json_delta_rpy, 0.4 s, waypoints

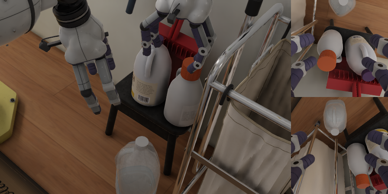R 790 -53 600, 26 16 -95, -50 87 1, 133, tips 29 -84 235, 29 75 234, -29 75 234, -29 -75 234. L 950 117 649, -1 -1 -100, -100 9 1, 121, tips 29 79 235, 29 -68 235, -29 -68 235, -29 68 235. Camera 1104 -737 1308, -18 68 -71, 93 35 10

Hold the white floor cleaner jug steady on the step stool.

{"right": {"position": {"x": 64.0, "y": 50.8, "z": -64.5}, "rotation": {"roll": 12.8, "pitch": -12.3, "yaw": 12.4}, "grip": 0.67, "thumb": {"thumb_x": 0.0, "thumb_y": 2.1, "thumb_z": -0.5}, "index": {"index_x": 0.0, "index_y": 6.0, "index_z": 0.0}, "middle": {"middle_x": 0.0, "middle_y": 6.0, "middle_z": 0.0}, "ring": {"ring_x": 0.0, "ring_y": -6.0, "ring_z": 0.0}}, "left": {"position": {"x": 6.1, "y": -2.6, "z": -8.1}, "rotation": {"roll": 0.2, "pitch": -0.2, "yaw": -16.7}, "grip": 0.45, "thumb": {"thumb_x": 0.0, "thumb_y": -17.9, "thumb_z": 0.0}, "index": {"index_x": 0.0, "index_y": 12.6, "index_z": 0.0}, "middle": {"middle_x": 0.0, "middle_y": 12.6, "middle_z": 0.0}, "ring": {"ring_x": 0.0, "ring_y": -12.6, "ring_z": 0.0}}}
